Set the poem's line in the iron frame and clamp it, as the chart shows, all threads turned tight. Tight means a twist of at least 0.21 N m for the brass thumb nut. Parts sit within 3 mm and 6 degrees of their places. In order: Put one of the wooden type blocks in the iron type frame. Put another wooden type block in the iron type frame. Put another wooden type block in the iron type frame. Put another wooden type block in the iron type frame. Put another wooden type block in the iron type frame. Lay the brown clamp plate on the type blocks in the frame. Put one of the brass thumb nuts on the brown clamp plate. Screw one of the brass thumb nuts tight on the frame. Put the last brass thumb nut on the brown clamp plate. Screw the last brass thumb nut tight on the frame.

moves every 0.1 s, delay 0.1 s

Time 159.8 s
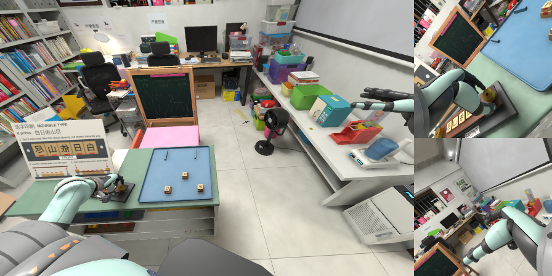C544 R584543326438516577578503563080t513490603i518589604m503590605e619585229 L393646323500600500497500400021t512484604i513437605m505463562e390607228

Lt500496500i500504500
Lt500496500i500499500
Lt500496500
Lt500496500i500499500
Lt500496500
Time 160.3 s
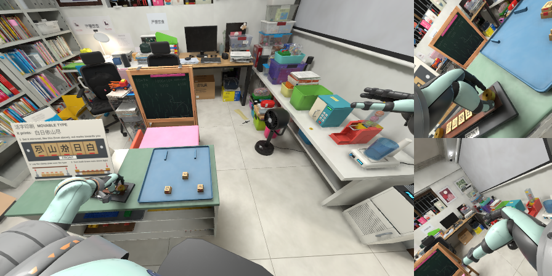C544 R584543326438516577578503563080t513490603i518589604m503590605e619585229 L394646323500600501497501400014t513477605i513438605m505463562e390608227

Lt500496500
Lt501495498i501507499m500500499
Lt502484495i502517496m500500497
Lt503475490i504526491
Lt503474489i504527490m500500497
L500499499t502473488i502527489m500500497
Li496524490
L498502500t503480491i491513494m500500497
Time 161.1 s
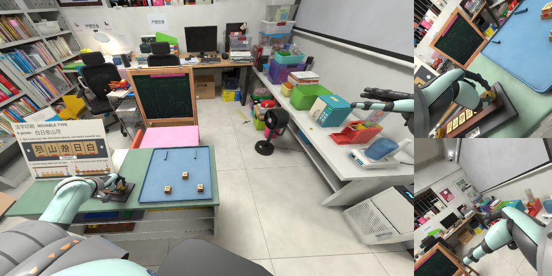C544 R584543327438516577578503563080t513490603i518589604m503590605e619585229 L394645324500600501497501400000t512469603i525451603m505463558e390608228

Lt504479490i492514493
Li495516493m500500498
Li499518492m500500498
L491502500
hold
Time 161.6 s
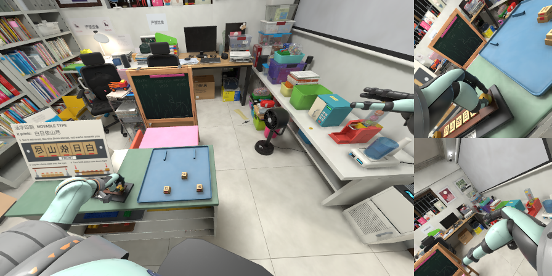C544 R584544327438516577578503563080t513490603i518589604m503590605e617585229 L394645324501600501496501400001t504470602i515450603m505463555e389608228

Lt510479492i501517492m500499499
Lt509486495i500511495m500500501
L492501500t508502501i498498500m500500505
L492500499t506514503i497489502m500501508
L492499499t506516502i496487502
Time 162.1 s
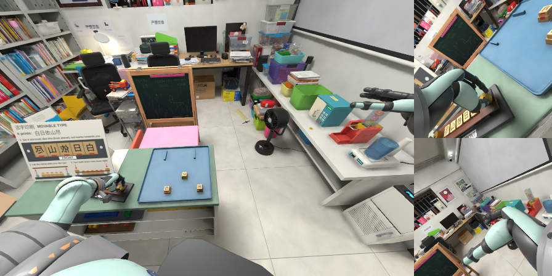C544 R584544327438516577578503563080t513490603i518589604m503590605e618585229 L394645324500600501496501400005t509472603i515445604m505464558e389607228

L495499499t505516501i496488501m500500504
L499498500500498500500t502506500i497491500
L500498500500490500500t501501500i499497500
L500498500500482501500i501502500
L500498500499476501500t500499500e526521505
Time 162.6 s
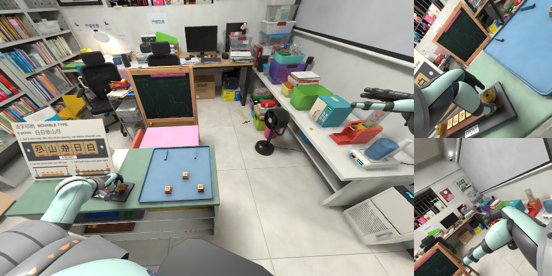C544 R584543326438516577578503563080t513490603i518589604m503590605e619585229 L393645324500600500507500400025t513486604i512434605m505464562e392609227

L500499500499473500500i501503500
L499499501500474500500
L499499501500479500500
L500500500500487500500
L500501499500495501500
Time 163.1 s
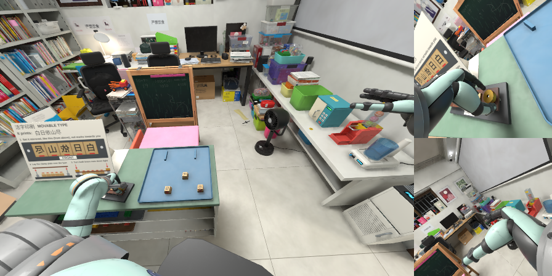C544 R584544327438516577578503563080t513490603i518589604m503590605e619585229 L393645324501600500550500413022t513485604i513437605m505464562e407620232

hold
L499499499500500500500
hold
hold
hold
L501499499t500495500i500505500
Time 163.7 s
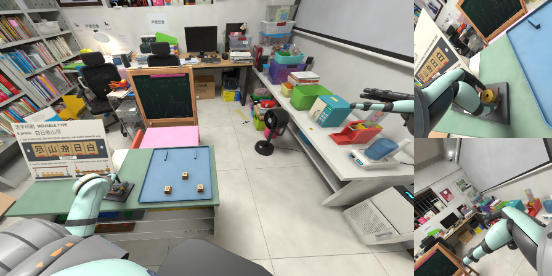C544 R584544327438516577578503563080t513490603i518589604m503590605e619585229 L393646324500600500551500414022t513485604i513437605m505464562e407620232

L501499498
L500499498i500505500
Lt500496500i500501500
Lt500496500
hold
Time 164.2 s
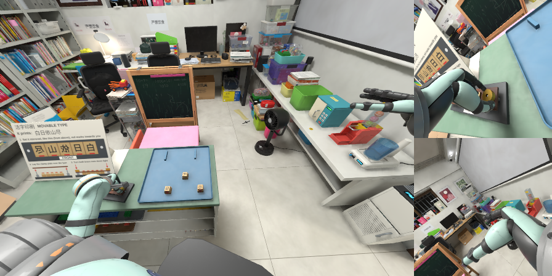C544 R584544327438516577578503563080t513490603i518589604m503590605e619585229 L393646324500600500551500414015t513479604i513440606m505464562e407620232

Lt500496500
Lt500496500
Lt499500500i500502500
Lt500490497i501513497m500500499
Lt502480492i503524492m500500497
L500500499t503473488i505530488
Lm500500497
Lt502476490i505528489m500500497
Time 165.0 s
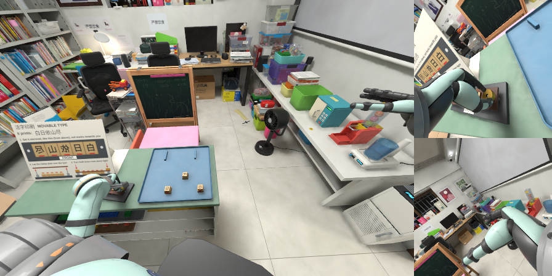C544 R584544327438516577578503563080t513490603i518589604m503590605e619585229 L393645324500600500551500414003t513470603i513446604m505464559e407620232

Li504523490
Lt502479491i504524490m500500497
hold
hold
Lt500479490i502525489m500500498
hold
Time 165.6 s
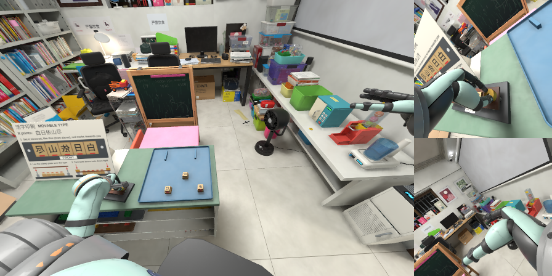C544 R584544327438516577578503563080t513490603i518589604m503590605e619586229 L393645324499600500551501414003t515470603i515446605m505463555e407620233

L501503500500502499500
L500503499500508499500m500499499
L500503499499515499500
L500504500499519500500
L501504500499520500500
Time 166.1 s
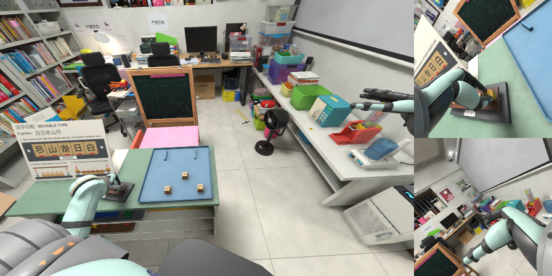C544 R584544327438516577578503563080t513490603i518589604m503590605e619585229 L393645324500600500541501409003t515470603i513445605m505463553e403618231

L502504500499520499500
L502504500500520499500
L503504500499520499500
L503504500499520499500
L504503500499520499500
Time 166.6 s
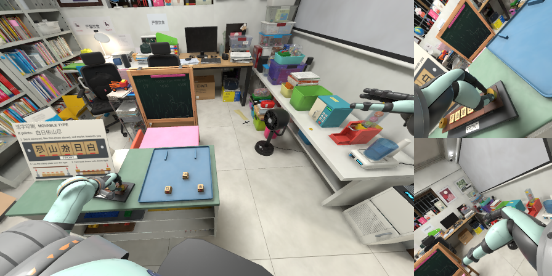C544 R584544327438516577578502563080t513490603i518589604m503590605e619586229 L393645324499600500507501400003t520469603i512445605m506462553e391608228

L504503499499520499500
L503504499499520499500
L503504499499520499500
L504503499499520500500
L504503498498520500500
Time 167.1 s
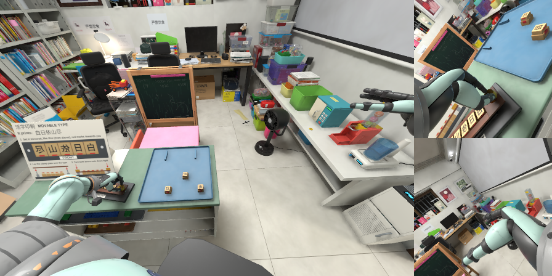C544 R584544327438516577578502563080t513490603i518589604m503590605e619586229 L393645324500600501468501405003t522470603i513446605m506462553e381598231

L504503498498520500500
L504503498499519500500
L505503497499513499500t493479490i505524489
hold
hold
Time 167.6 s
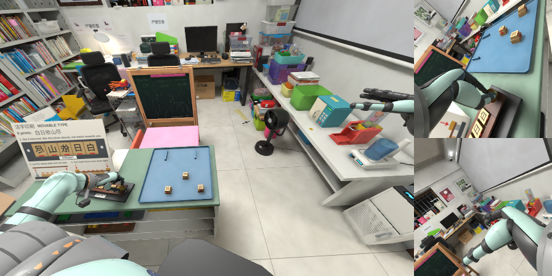C544 R584544327438516577578502563080t513490603i518589604m503590605e620585229 L393645324500600501444501417003t524470603i513447604m506463553e377594234

hold
L502502497t496479491e502503501
L502501497t494486495i503516494m500500502
Lt494502500i501502499m500502504
L502500497t492513502i500491501m500501508
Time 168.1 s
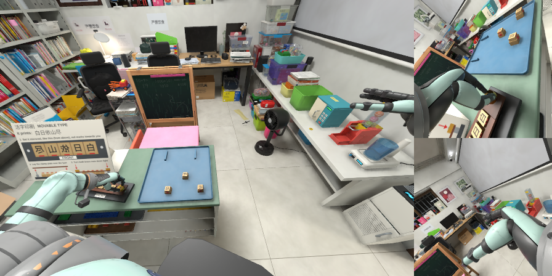C544 R584544327438516577578503563080t513490603i518589604m503590605e619585229 L393645324501600501443501418004t522471603i513447604m506463554e377595234

Lt492515501i500490501
L501499499t493514501i500489501
Lt497505500i500495500m500499502
Li500499500
Lt500499500i500501500
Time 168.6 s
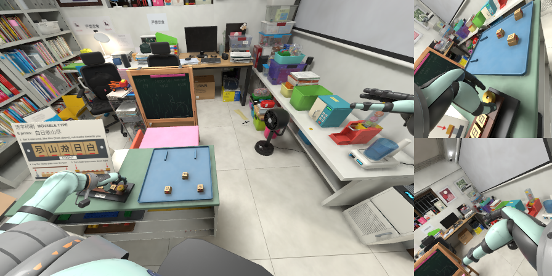C544 R584544327438516577578503563080t513490603i518589604m503590605e619585229 L394645324500600500442500418023t513486605i513436605m506464561e377595234

hold
hold
L500493499t500506500i500494500
L500487499501500501500t500512500i500489500
L499478498505501505500t500514500i500487500
L496468496511502509500i500491500
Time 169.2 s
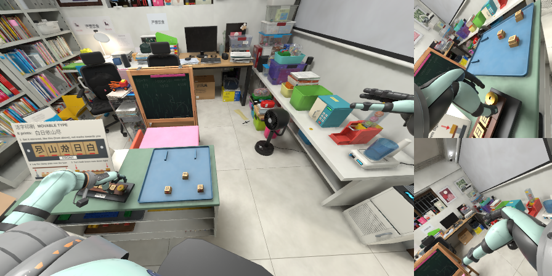C544 R584544327438516577578503563080t513490603i518589604m503590605e619585229 L393640324497600503442501419037t513495605i513426605m506463562e375592232

L488463492513502511500e503492476
L479462489513503513500e504491475
L472470488510503512500e504491477
L469480488507503510500
L472487490505502508500
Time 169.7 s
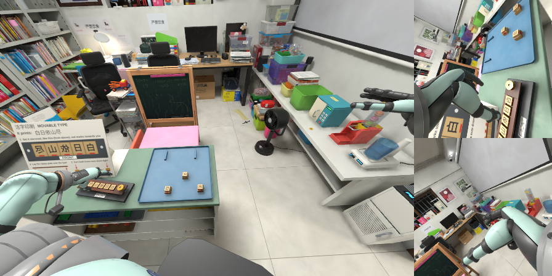C544 R584543327438516577578503563080t513490603i518589604m503590605e619585229 L381623320477594524437504422045t513500605i513422605m506463562e377587220

L477491491503501506500
L483493493502501504500
L487494495502501503500
L492495497502500502500
L495497498
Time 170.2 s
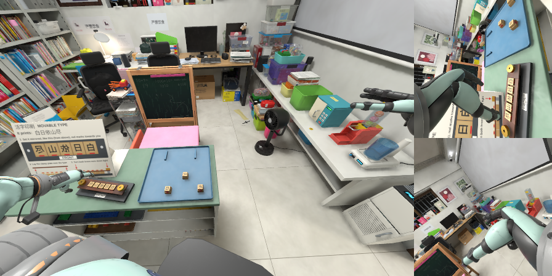C544 R584544327438516577578503563080t513490603i518589604m503590605e619585229 L372620317471591529435503424045t513500605i513422605m506463562e378585217

L498498498
hold
hold
hold
hold
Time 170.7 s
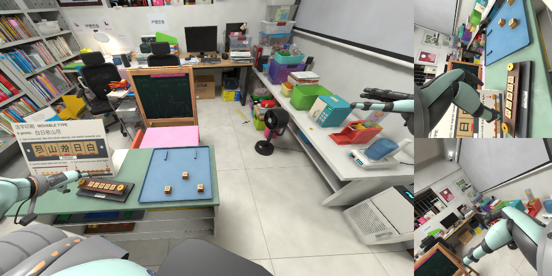C544 R584544327438516577578503563080t513490603i518589604m503590605e619585229 L371619316470591529436503424045t513500605i513422605m506463562e378585216

hold
hold
hold
hold
hold
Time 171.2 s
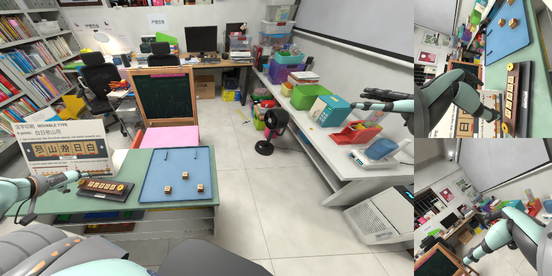C544 R584544327438516577578503563080t513490603i518589604m503590605e619585229 L371619316470591529436503424045t513500605i513422605m506463562e378585216

done
